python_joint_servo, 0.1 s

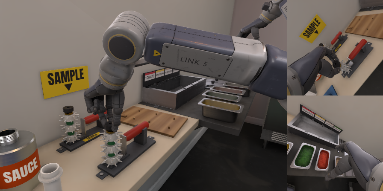R joints -62 89 51 102 -74 -99 -32, 485 -93 1098, 0 0 -100, 100 0 0, 96, tips 15 -12 123, 21 106 124, 4 106 125, -13 107 122, -28 104 102. L joints 83 79 -62 44 89 -75 -49, 436 678 928, 0 0 -100, -100 5 0, 21, tips 16 -28 124, 23 -64 125, 6 -65 125, -10 -41 57, -21 -41 52. Torso joints 521. Base. Camera 60 867 1133, 75 -58 -30, -61 -79 2
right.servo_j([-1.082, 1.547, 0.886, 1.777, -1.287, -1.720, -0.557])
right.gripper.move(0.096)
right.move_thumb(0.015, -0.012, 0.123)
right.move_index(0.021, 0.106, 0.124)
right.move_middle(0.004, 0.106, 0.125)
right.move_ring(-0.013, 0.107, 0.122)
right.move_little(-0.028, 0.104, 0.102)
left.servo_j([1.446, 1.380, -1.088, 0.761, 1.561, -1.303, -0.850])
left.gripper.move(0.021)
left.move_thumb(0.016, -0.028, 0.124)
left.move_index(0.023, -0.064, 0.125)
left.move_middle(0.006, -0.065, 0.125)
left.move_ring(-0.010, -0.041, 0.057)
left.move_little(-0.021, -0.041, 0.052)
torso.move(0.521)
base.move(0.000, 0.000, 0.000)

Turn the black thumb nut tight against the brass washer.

right.servo_j([-1.083, 1.547, 0.886, 1.779, -1.287, -1.721, -0.559])
left.servo_j([1.421, 1.392, -1.071, 0.701, 1.587, -1.345, -0.945])
left.move_thumb(0.016, -0.027, 0.124)
left.move_index(0.023, -0.065, 0.125)
left.move_middle(0.006, -0.066, 0.125)
left.move_ring(-0.010, -0.041, 0.058)
left.move_little(-0.021, -0.040, 0.052)
